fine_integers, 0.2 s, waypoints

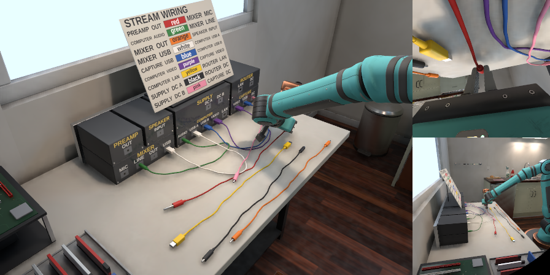R 673 -314 34, 1 -76 -64, 100 1 0, 13. Camera 201 656 677, 56 -62 -56, -74 -67 0
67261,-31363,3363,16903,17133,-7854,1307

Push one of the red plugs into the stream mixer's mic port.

68214,-27629,5976,15627,18035,-7265,10
